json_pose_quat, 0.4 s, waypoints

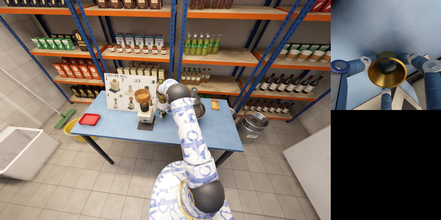R 625 69 28, -1 -1 -100, -9 100 -1, 41, tips 0 -26 146, 26 15 146, -26 16 146. Base. Camera 19 140 753, 67 -10 -74, -14 -99 0
{"arm": {"position": [0.625, 0.069, 0.028], "rotation": [0.003, 0.046, -0.999, 0.003], "gripper": 0.041, "thumb": [0.000, -0.026, 0.146], "index": [0.026, 0.015, 0.146], "middle": [-0.026, 0.016, 0.146]}, "base": [0.000, 0.000, 0.000]}

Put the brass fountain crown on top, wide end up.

{"arm": {"position": [0.624, 0.056, 0.176], "rotation": [0.003, 0.132, -0.991, 0.002], "gripper": 0.026, "thumb": [0.000, -0.010, 0.140], "index": [0.006, 0.004, 0.138], "middle": [-0.006, 0.004, 0.137]}}
